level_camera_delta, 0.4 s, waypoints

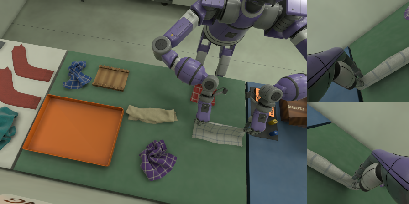R 266 873 251, -2 99 -11, -19 -11 -98, 0, tips 15 38 125, 21 52 126, 4 52 126, -12 47 121. L 500 871 207, -2 99 -11, 18 11 98, 0, tips 15 -37 125, 21 -52 126, 4 -50 127, -13 -47 122. Base. Camera 971, 2 93 38, 100 -2 0

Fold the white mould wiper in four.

R505524525495500501500t501512496i499494497m500496498r500500500 L505523526495500501500t501487496i500507498m500505498r500500500 B500500500
